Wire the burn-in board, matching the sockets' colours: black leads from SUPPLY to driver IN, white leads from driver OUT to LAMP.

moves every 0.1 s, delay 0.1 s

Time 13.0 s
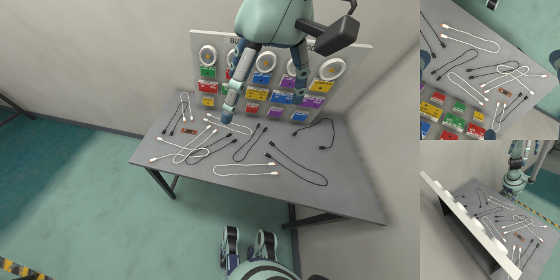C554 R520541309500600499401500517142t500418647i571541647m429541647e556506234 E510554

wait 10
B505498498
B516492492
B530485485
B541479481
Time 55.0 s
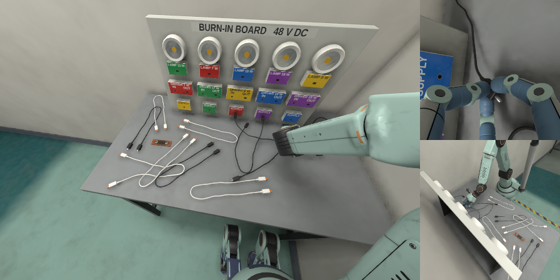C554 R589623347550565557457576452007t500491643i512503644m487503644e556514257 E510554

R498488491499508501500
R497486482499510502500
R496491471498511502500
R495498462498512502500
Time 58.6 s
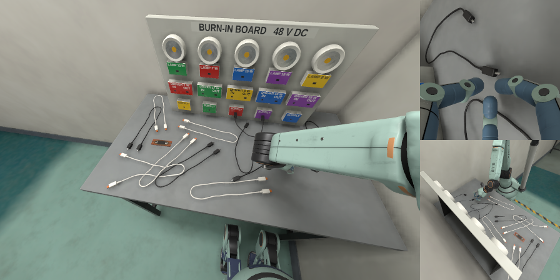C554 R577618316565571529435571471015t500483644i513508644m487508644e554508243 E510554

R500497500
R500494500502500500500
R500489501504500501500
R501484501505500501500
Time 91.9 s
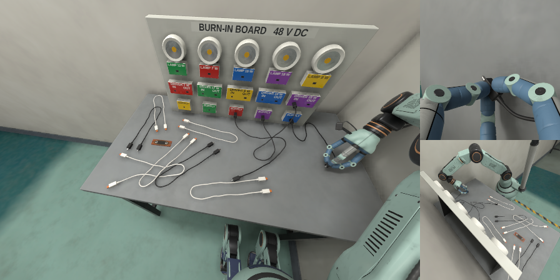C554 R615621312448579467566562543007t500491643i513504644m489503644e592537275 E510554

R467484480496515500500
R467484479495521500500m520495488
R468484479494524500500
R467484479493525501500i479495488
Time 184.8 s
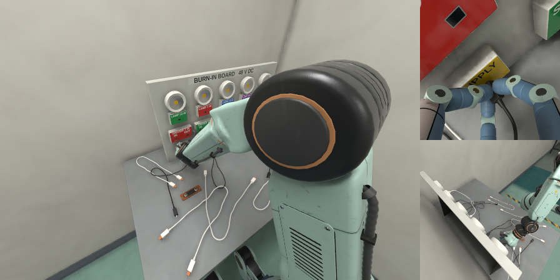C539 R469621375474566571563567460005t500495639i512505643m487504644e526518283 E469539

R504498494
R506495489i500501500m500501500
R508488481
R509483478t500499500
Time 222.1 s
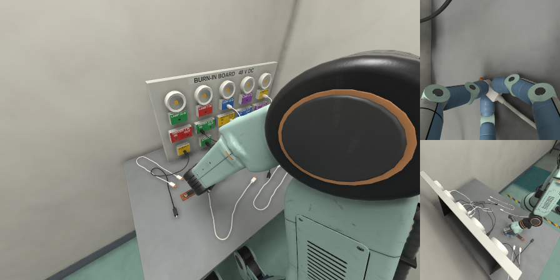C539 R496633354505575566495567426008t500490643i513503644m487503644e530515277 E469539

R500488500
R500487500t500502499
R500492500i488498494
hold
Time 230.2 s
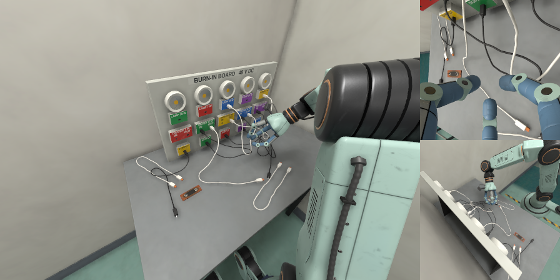C539 R548595369430571504571570499026t500478646i518510646m482510646e551519292 E469539

R530517496499475500500
R530516496499476500500
R529517495499476500500
R528519495499475500500
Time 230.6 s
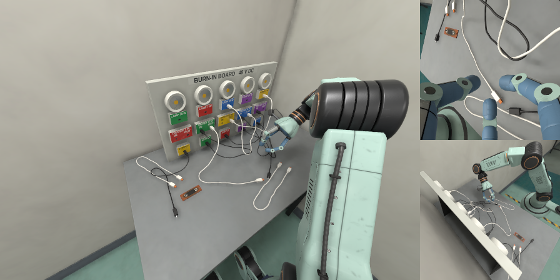C539 R561602366433571477566571524026t500478646i518510646m482510646e561529307 E469539

R525522495499475500500
R522525495499475500500
R517526495499476500500
R513528495499478500500
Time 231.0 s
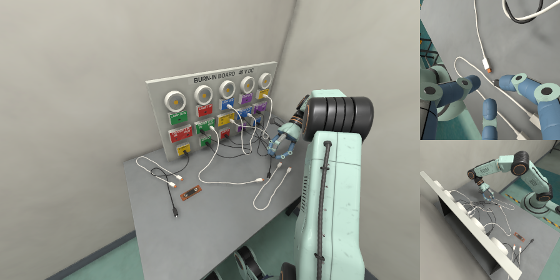C539 R572612363446570453552571546026t500478646i518510646m482510646e567540318 E469539

R507526496499483499500
R502522497500489499500
R500515497
R500509498500499500500
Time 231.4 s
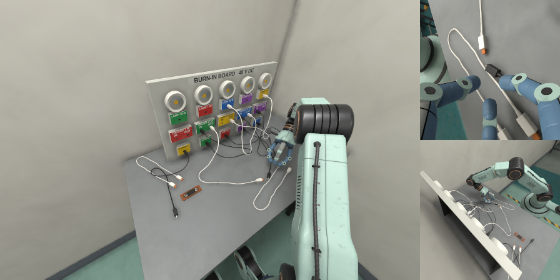C539 R575621361457570442541572556026t500478646i518510646m482510646e567546323 E469539

R500504499
R500501500
hold
hold
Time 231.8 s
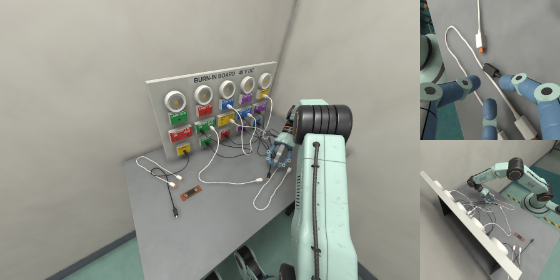C539 R575624360458570442541572556026t500478646i518510646m482510646e567547324 E469539

R498501499501499499500
R496502498502497498500
R492503496504495497500
R489505494506493496500
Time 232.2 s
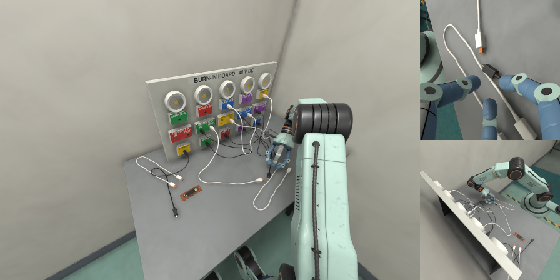C539 R574625360461572442541570559026t500478646i518510646m482510646e565546323 E469539

R487506493507493495500
R487505494507493496500
R491504495506494497500
R495503497504497498500
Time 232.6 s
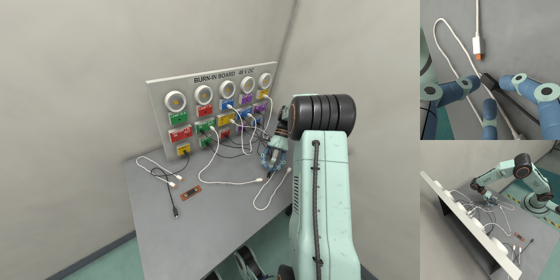C539 R570627357470579446538562569026t500478646i518510646m482510646e559539319 E469539

R497505499
R499508500
R500508500500499500500
R499504501
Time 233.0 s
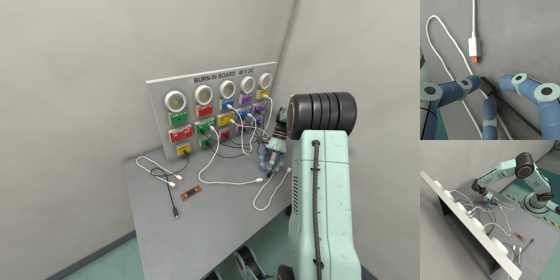C539 R568630356473581448537559572026t500478646i518510646m482510646e557537317 E469539

R495502502
R491501504
R489500506
R490499506
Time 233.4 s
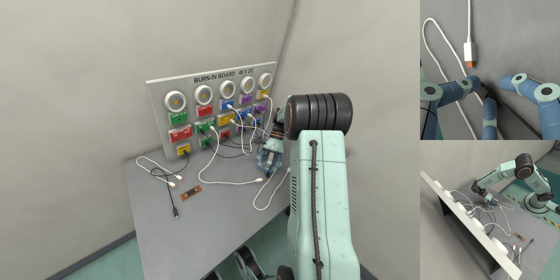C539 R566631357474581448537559572026t500478646i518510646m481510646e556538318 E469539

R495494503
R500489500
R503490500499501501500
R504495502496500502500
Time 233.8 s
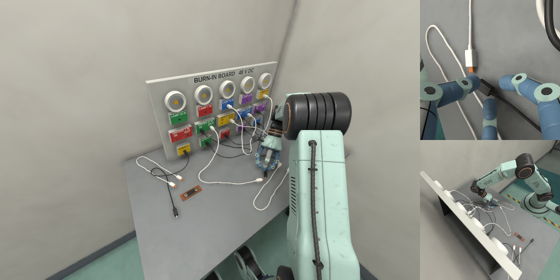C539 R564628359474581448537559572026t500478646i518510646m482510646e555538318 E469539

R505497505493500503500
R507496508491500505500
R508496509490500506500
R508496508489500505500
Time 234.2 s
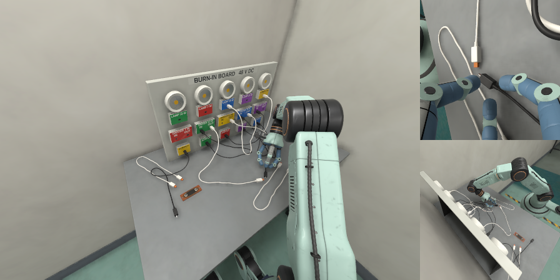C539 R566626361470575441534567566026t500478646i518510646m482510646e558543323 E469539

R506497506492500504500
R504498504495500503500
hold
hold
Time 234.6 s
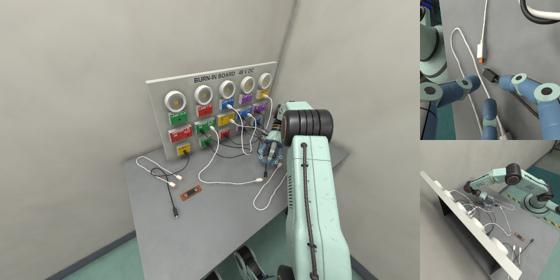C539 R569624363465565432529576558026t500478646i518510646m482510646e562553329 E469539

hold
R499501497500499500500
R498502494500498500500
R495504489500495500500
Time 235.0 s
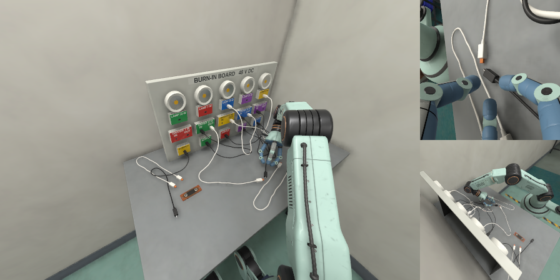C539 R568624362466564432529576558026t500478646i518510646m482510646e562553329 E469539

R493506485500493500500
R493508483500493500500
R494509484500493500500
R496508490500495500500
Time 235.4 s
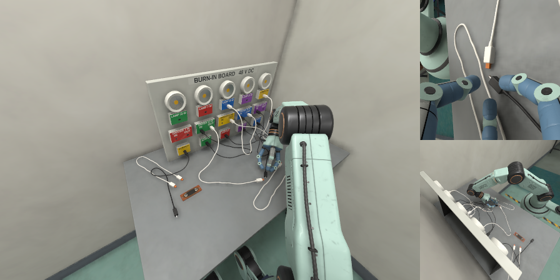C539 R566627356473564429523577560026t500478646i518510646m482510646e559549327 E469539

R498507496500497500500
R499507499
R500507500i499500500
R500507500t500504499i495497498m505497498
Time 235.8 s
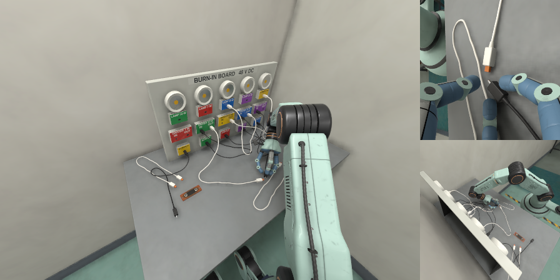C539 R565630354475564427520577561026t500478646i518510646m482510646e557548326 E469539

R500505500t500504500i497498500m504498500
R500504500t500503499i497498499m503498499
R500503500t500506498i492496497m507497497
R500503500t500510496i487494494m512495494
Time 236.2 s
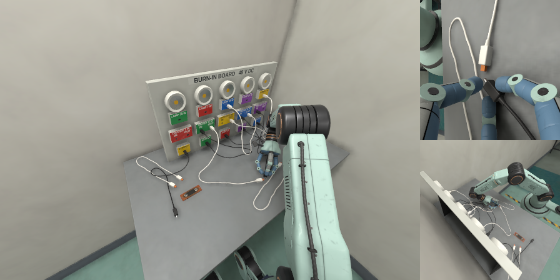C539 R565632354475564427520577561018t500482646i515507646m485507645e557549327 E469539

R500503500t500509496i487495494m512495494
Rt500506497i488496494m512496494
Ri488497494m513497495
Rt500503499
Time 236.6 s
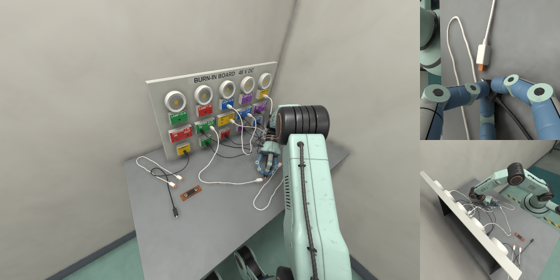C539 R565633354475564428520577561007t500491642i512503644m487503644e557549327 E469539

hold
R500499500i487497494
R500495500t500503499m513497494
R500490499
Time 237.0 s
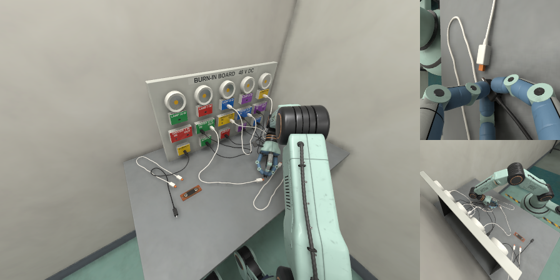C539 R565633354475564428520577561007t500491642i512503644m487503644e557549327 E469539

R500487499
R500489500
hold
hold
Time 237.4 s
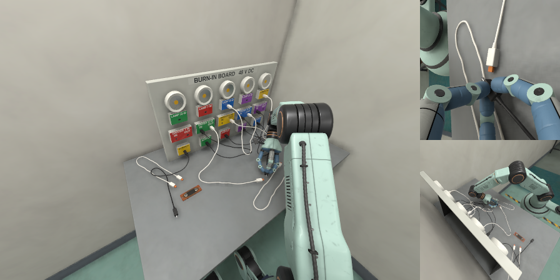C539 R565628354475564428520576561007t500491643i512503644m487503644e557547326 E469539

hold
R499496500t500507496i482494490m518494490
R499492500i481493489m519494489
R498486499t500507496
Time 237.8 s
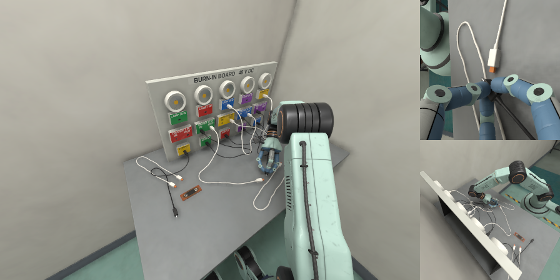C539 R565627354475564428520577561006t500492642i512503644m487503644e557547325 E469539

R496479498m519494489
R490473496499503499500
R483471493499508498500
R477473490499514498500
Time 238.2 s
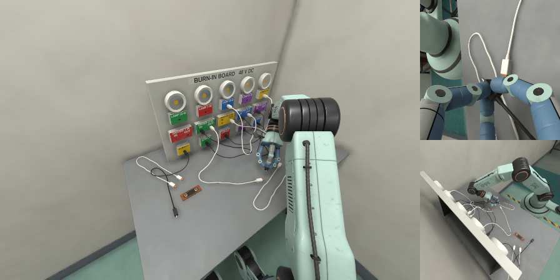C539 R562617353474564428523577560006t500492642i512502644m487503644e555542322 E469539

R473477488499520498500i481494489
R470482486498524497500
R467486486497526497500
R466489488497525498500
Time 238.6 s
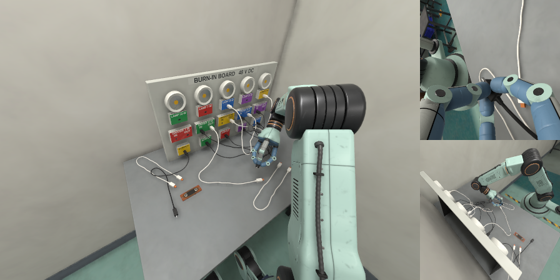C539 R549608347456565438544576548006t500492642i512503644m487503644e552532312 E469539

R464489489497525498500
R464489492497525498500
R463490495497526498500
R463491498497526499500
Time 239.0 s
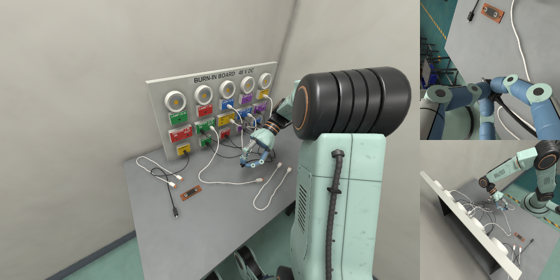C539 R534604344440564453559576527006t500492642i512503644m487503644e548523300 E469539

R463490500497525499500
R463490502496525499500
R462491504496526500500
R462492506497526501500
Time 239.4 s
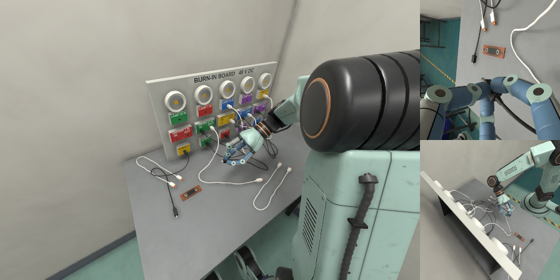C539 R516599345426564478566575495006t500492642i512503644m487503644e542516286 E469539

R462492508497526501500
R463492509497525501500i480495489
R462492509497525501500
R462492509497526502500
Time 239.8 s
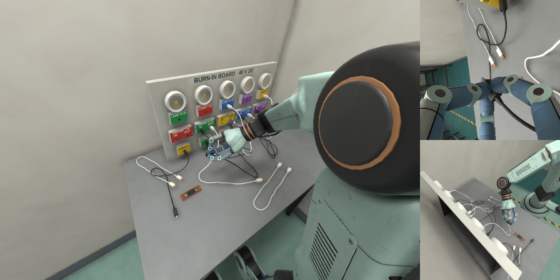C539 R501596348422563501560574470006t500492642i512503644m487503644e539512273 E469539

R463492510497526503500m520494489
R463495513497526503500
R464499516498525503500
R466503519498525503500
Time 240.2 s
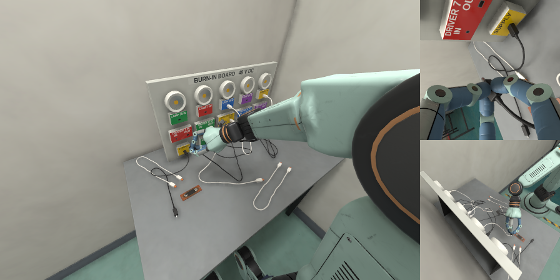C539 R483593354427561530538573444005t500493642i512503644m488503644e539510261 E469539

R469506521498523503500
R476509519499517502500
R483510516499511500500
R489507512500506500500
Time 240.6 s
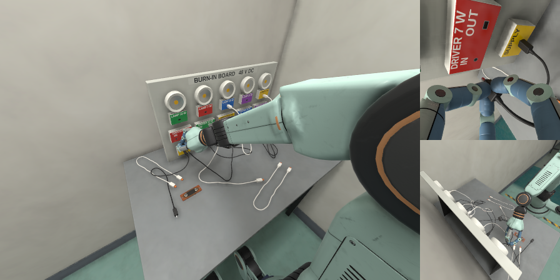C539 R471596363437560549517572433005t500493642i512503644m488503644e540511264 E469539

R494505508
R498502504502500501500t500506497
hold
hold
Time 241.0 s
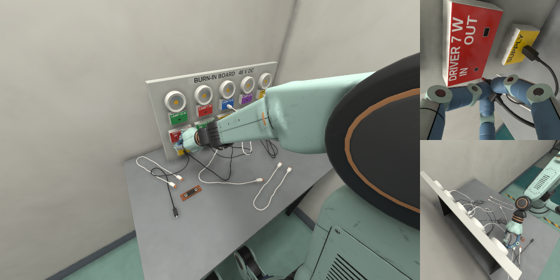C539 R469598366438559551515573433005t500493642i512503644m488503644e538511268 E469539

hold
R498499503499499499500t500512492i472490481m527490481
R496499506498499499500t500514491i471489479m529489479
R495500507498499499500i471489478
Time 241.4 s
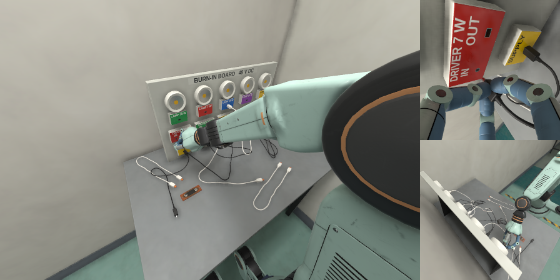C539 R468598367438560550516573433005t500493642i511503644m488502644e538512269 E469539

R496499507498499499500m529489478
R497500505i471489478
R498500504m530489478
R498500504
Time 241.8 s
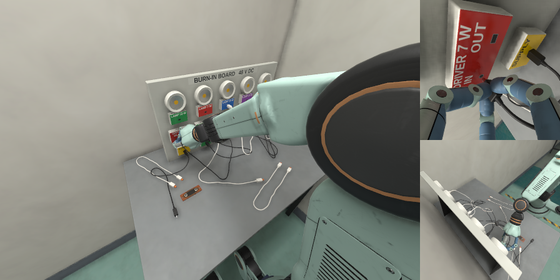C539 R467598369438562548517571431004t500494642i511502644m488502644e537512271 E469539

R497500504
R497500503
R498500503t500512492i470489478
R496502505m530490478
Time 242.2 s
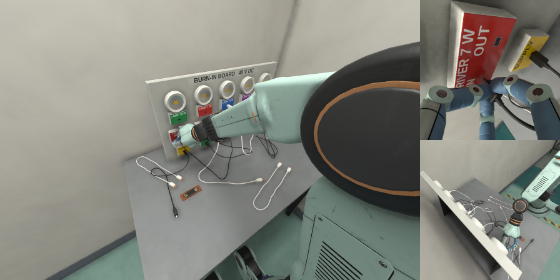C539 R466598370438562548517571431004t500494642i511503644m488502644e536513273 E469539

R494503507
R493503507t500511493m530489478
R492504509
R491504510
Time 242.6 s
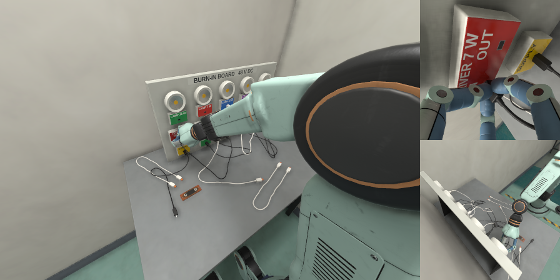C539 R465598372438562549517571432004t500495641i511503644m488503644e535513275 E469539

R491505510t500512492i472487479m528487479
hold
R492505509
hold
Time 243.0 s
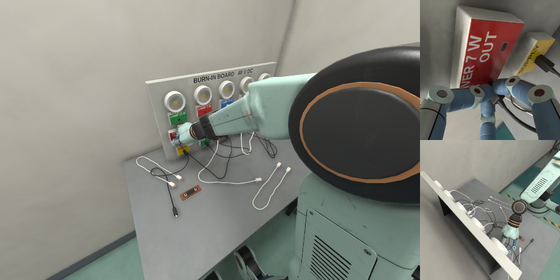C539 R464598373438562549517571432003t500496640i511505644m487504644e534514276 E469539

hold
R495504505t500505497i485492491m516492491
R498503502t500500501i499500500m501500500
R500502499t500498500i502501500m499501500
R501501497t500496500i503502500m497502500
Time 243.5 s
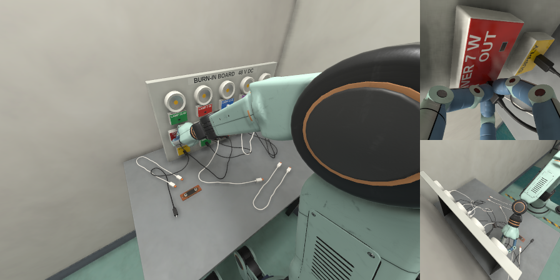C539 R465598372438562549517571432005t500495641i512506644m486504644e535513275 E469539

R504499493
R508496490500500499500m499502500
R515489486m500501500
R518484484t500495502i501501501m500502501
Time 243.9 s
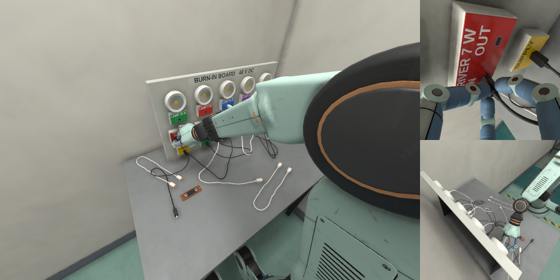C539 R467597369438562549517571432012t500492641i514507644m484506644e537512271 E469539

R513489489t500492504i503502502m499503502
R504496497499500500500t500491505i503503502m498503502
Rt500493503m498502501
Rt500495502i502502501m499502500
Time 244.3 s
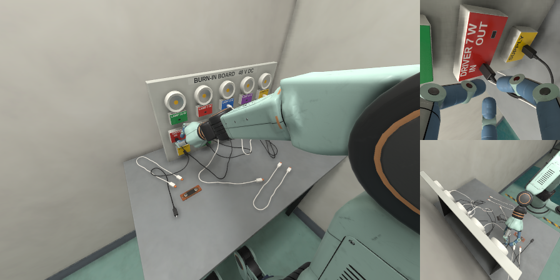C539 R472593365438562548517571431020t500484644i517509646m483509646e540511264 E469539

R500500499m499501500
R502499498t500498501
R504496497
R508492494
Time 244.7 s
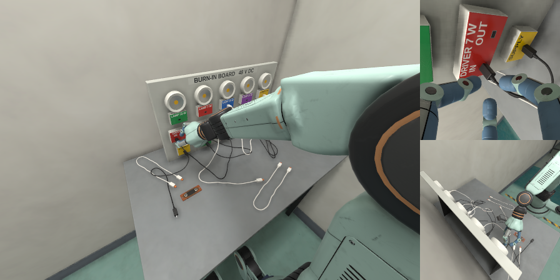C539 R472593365439562548517570431025t500480646i518511646m482510646e540511264 E469539

R511488491
R515484487500496499500
R518481484500491499500
R520480483500484498500
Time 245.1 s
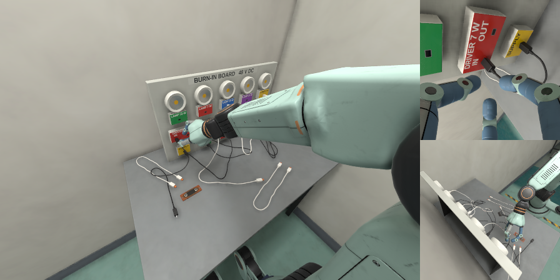C539 R477587361438562547519570432026t500479647i518511647m482510646e542510257 E469539

R519479483500478497500
R518478483500475496500
R517479482501473497500
R516479480501472497500
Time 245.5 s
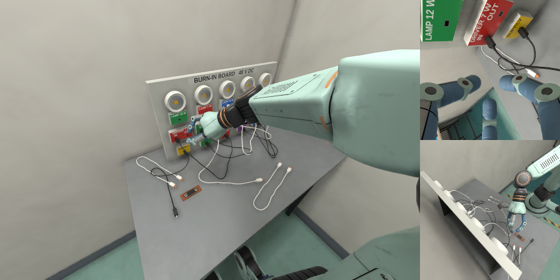C539 R485578353429565528540570441026t500479647i518511647m482510646e541510253 E469539

R514481479501472497500
R513486475501472497500
R512493472501472498500
R509499470501472498500
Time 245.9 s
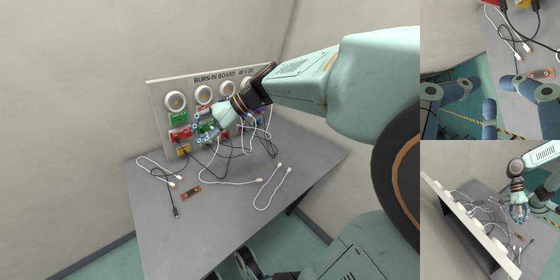C539 R492570342426568499563568464026t500479647i518511647m482510646e538510257 E469539

R507504470502472498500
R506508470502472498500
R505511470502472499500
R504513471502473499500
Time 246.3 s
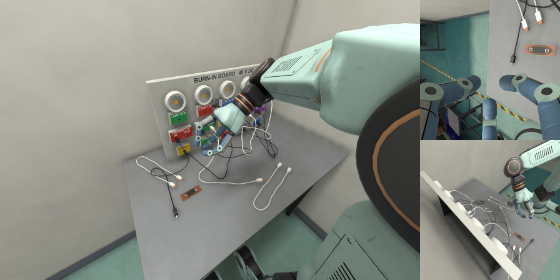C539 R496571328435570472574567495026t500479647i518511647m482510646e538510260 E469539

R504514471502472499500
R503514471503472499500
R502515471503473500500
R501516470503473500500
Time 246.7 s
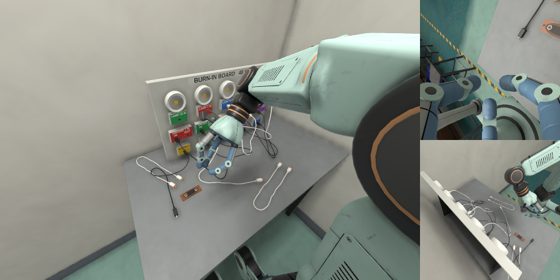C539 R498577315452573451570566528026t500479647i518511647m482510646e539510261 E469539

R500516471503473500500
R499517472502473500500
R498518473502473501500
R494520476502473502500
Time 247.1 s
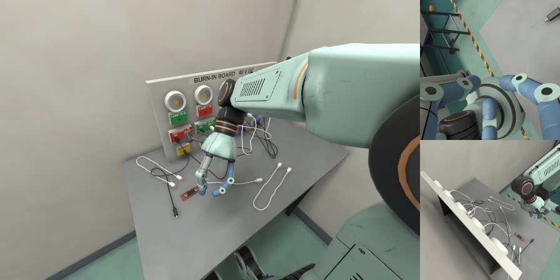C539 R499584301475575439552564557026t500479647i518511647m482510646e541510261 E469539

R490521481502474502500
R484521496502474502500
R478519511502473502500
R476516520502473502500
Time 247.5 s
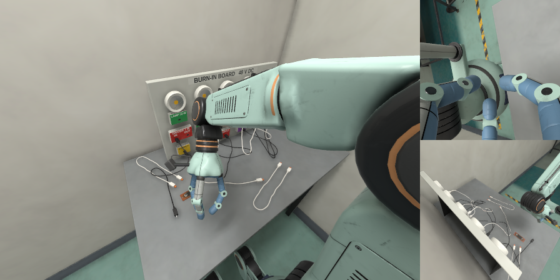C539 R496592293496576435527563573026t500479647i518511647m482510646e539511266 E469539

R478513523502474503500
R479511525502474503500
R479509526501474503500
R480508527501474503500
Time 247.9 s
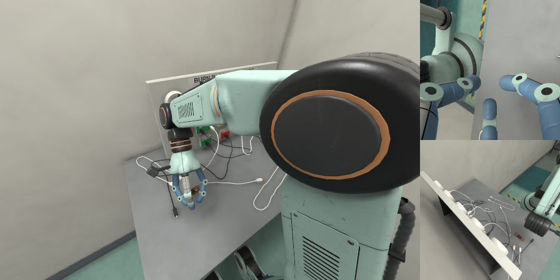C539 R486600303521578442488561578026t500479647i518511647m482510646e527517280 E469539

R481508527501473503500
R481507527500473503500
R481507527500474503500
R482507527500474503500
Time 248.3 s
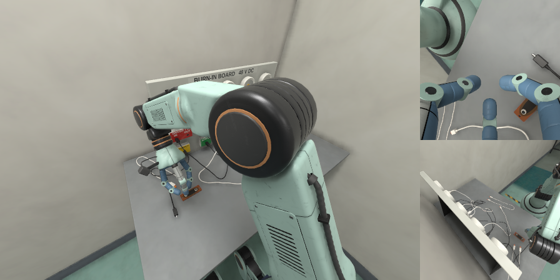C539 R478603316539580455455560566026t500479647i518511647m482510646e515525289 E469539

R482506527500473502500
R482506527499474502500
R482507527499476502500
R482508527499482502500
